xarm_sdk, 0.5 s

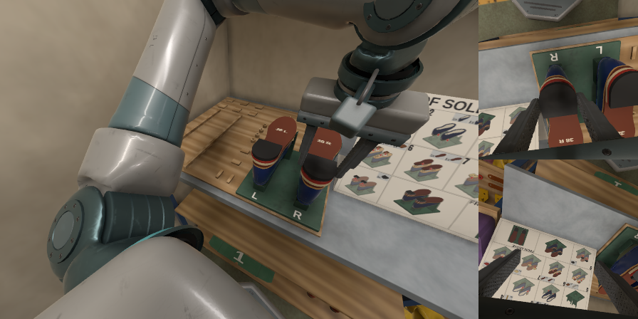R 414 -220 258, 48 26 -84, -47 88 0, 128. L 399 90 177, 25 7 -97, -24 97 0, 64. Base. Camera 114 55 412, 53 49 -69, 68 -73 0
right.set_servo_cartesian([413.6, -219.8, 258.1, 179.9, 32.9, -152.0])
right.set_gripper_position(850)
left.set_servo_cartesian([398.5, 90.5, 176.5, 179.8, 15.1, -166.0])
left.set_gripper_position(423)
base.move(0.0, 0.0, 0.0)

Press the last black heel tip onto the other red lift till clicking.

right.set_servo_cartesian([413.3, -220.0, 258.1, 179.9, 32.9, -152.0])
left.set_servo_cartesian([397.4, 90.4, 161.3, 179.9, 15.0, -166.0])
left.set_gripper_position(358)
base.move(0.0, -0.2, 0.0)
